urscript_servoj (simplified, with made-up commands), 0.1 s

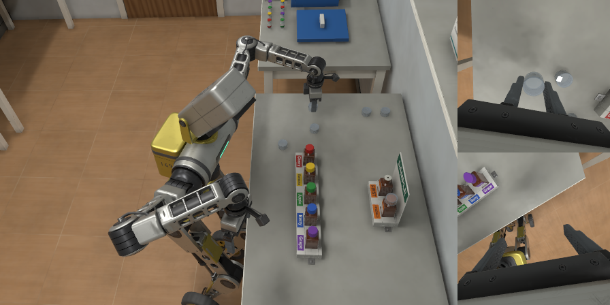R joints 1 122 35 117 -44 101 -138, 280 -290 326, 0 0 -100, 0 -100 0, 110. L joints 83 104 -87 108 -90 86 -155, 288 514 74, 0 0 -100, 34 -94 0, 38. Torso joints 393. Base. Camera 588 -893 1469, -30 58 -76, 92 37 -8
right: servoj([0.0161, 2.1345, 0.6047, 2.0494, -0.7748, 1.7641, -2.4050])
right: rq_move(0)
left: servoj([1.4517, 1.8064, -1.5212, 1.8848, -1.5662, 1.4988, -2.7104])
left: rq_move(167)
set_torso([0.393])
set_base([0.000, 0.000, 0.0000])

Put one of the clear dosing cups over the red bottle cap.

right: servoj([0.0164, 2.1353, 0.6055, 2.0468, -0.7735, 1.7657, -2.4059])
left: servoj([1.4934, 1.7434, -1.4567, 2.0124, -1.5423, 1.6002, -2.5192])
left: rq_move(172)
set_torso([0.392])
